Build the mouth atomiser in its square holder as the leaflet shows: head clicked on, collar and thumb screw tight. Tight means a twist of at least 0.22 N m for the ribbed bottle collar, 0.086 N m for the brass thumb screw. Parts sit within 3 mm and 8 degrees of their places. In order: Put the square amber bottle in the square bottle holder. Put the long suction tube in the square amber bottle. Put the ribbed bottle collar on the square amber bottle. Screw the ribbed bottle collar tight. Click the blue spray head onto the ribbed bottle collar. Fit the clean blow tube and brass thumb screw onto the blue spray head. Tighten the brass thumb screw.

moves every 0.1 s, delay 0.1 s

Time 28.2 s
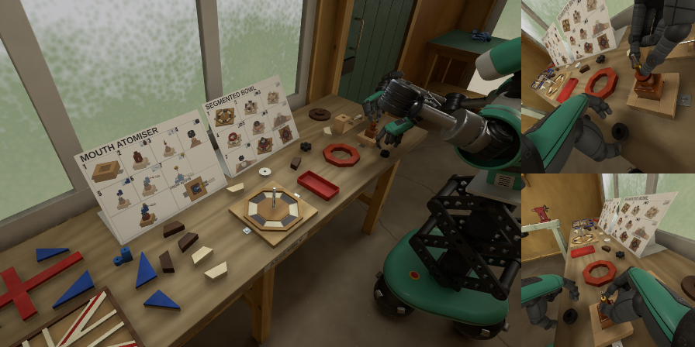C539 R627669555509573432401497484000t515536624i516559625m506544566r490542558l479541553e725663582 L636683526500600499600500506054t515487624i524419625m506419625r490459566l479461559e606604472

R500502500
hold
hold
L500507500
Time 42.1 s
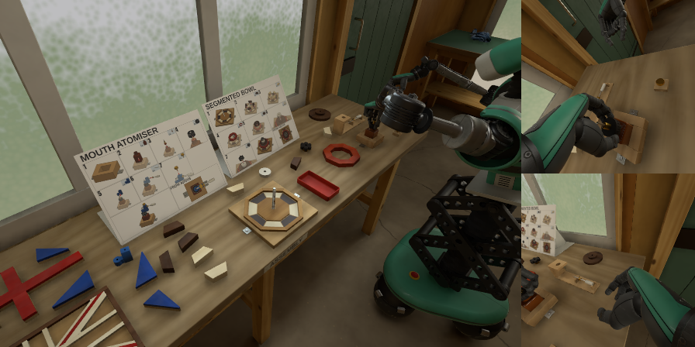C539 R661664608461576449421500561016t515526625i515569626m506544574r490540566l479539560e774656588 L627674553499600499495499400028t516475624i524431625m505432625r490460560l479460554e602605451

L499500500500542499500e492542504
L499500500500545499500e495542515
L499501500499549499500t500478494m500511496r500499499l500499498
L500500500500552500500
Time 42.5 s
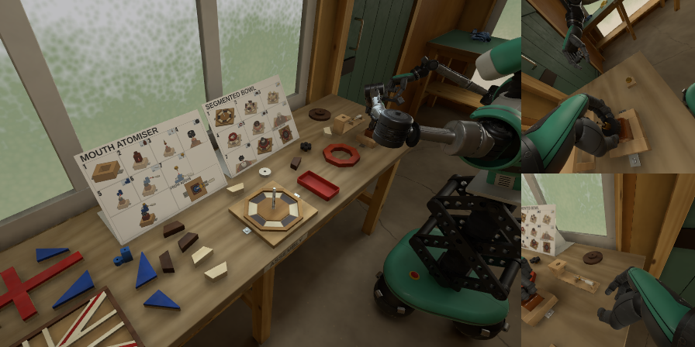C539 R661664608461576449421500561016t515526625i515569626m506544574r490540566l479539560e774656588 L627674554499600499438499422029t516475624i524431625m506431625r490459557l478459552e599619453

L500500500500553500500
L500500500499553500500r499499499e512507547
L500500500499553500500
L500500500499552500500e520496550
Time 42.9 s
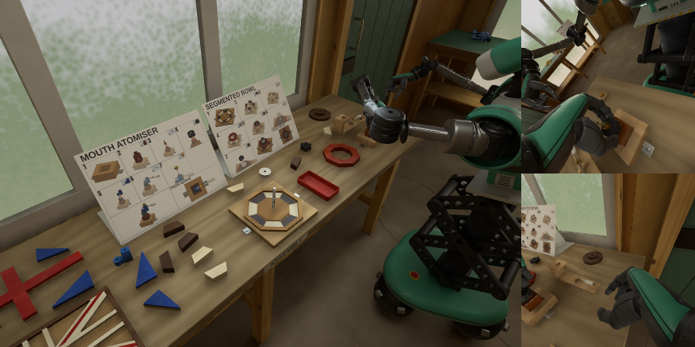C539 R661664608461576449421500561016t515526625i515569626m506544574r490540566l479539560e774656588 L627674554500600500401499486029t515475624i524431625m506431625r490458556l478458551e602625469

L501500500499538500500
L500499500499518501500
hold
hold
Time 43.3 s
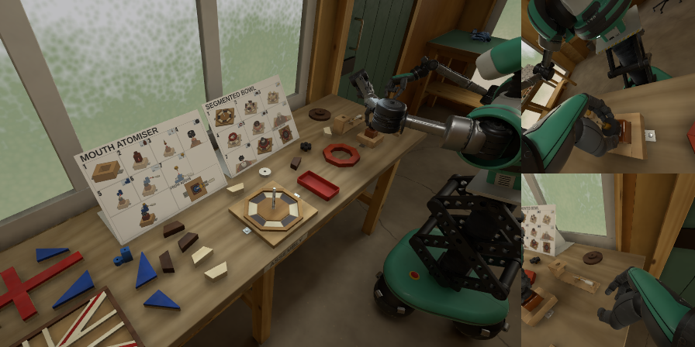C539 R661664608461576448421500561016t515526625i515569626m506544574r490540566l479539560e774656588 L627674554500600499404500529029t515475624i524432625m506431625r490458556l478458551e607625483

hold
hold
L500499500501498500500t500489497i499506498m500506498
L500499500501495500500t500501500i500501500m500501500
L500500500500490500500i500499500m500499500
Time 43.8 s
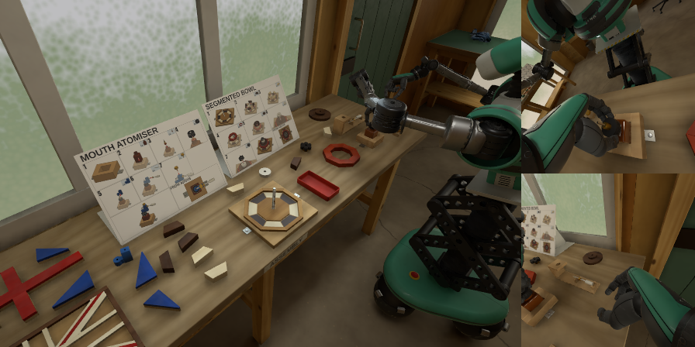C539 R661664608461576448421500561016t515526625i515569626m506544574r490540566l479539560e774656588 L627674554500600499404500528029t515475624i524432625m506431625r490458556l478458551e607625483

L500500500500484500500t500501500i500498500m500498500e493497487
L500500499500469501500t500501500i500497500m500498500
L500499499500455501500t500502500i500497500m500497500
L500499499500447500500t501505500i500494500m500495500r500500503l500501503e485495453
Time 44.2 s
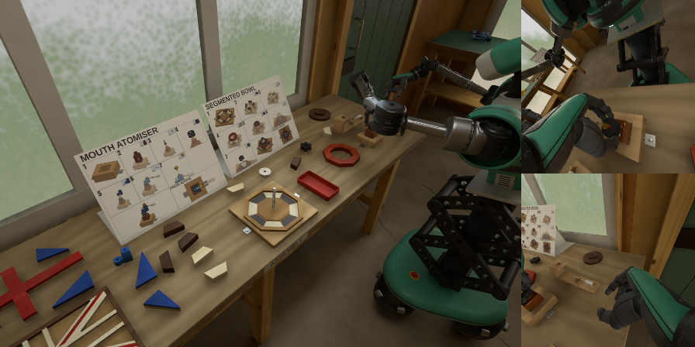C539 R661664608461576448421500561016t515526625i515569626m506544574r490540566l479539560e774656588 L627675554499600499400499502034t514478624i524429625m506429626r490458556l478458551e604624476

L500499499501446499500i500496500r500501504
L500499499501447499500r501503505l501502506e492488455
L501500499501448500500t500501500r500501506l501501503
L501499500501452500500
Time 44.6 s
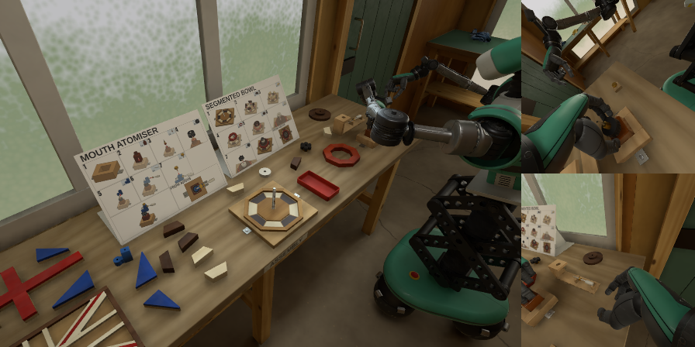C539 R661664608461576448421500561016t515526625i515569626m506544574r490540566l479539560e774656588 L627675554499600498426498433043t515482624i524424625m506424626r490459560l478460554e599621458

L501498500501456500500r500499503l500500502e502477483
L501499499501458500500r500500502
L501499499501459500500r500500502e502487497
L501500500500458500500l500500502
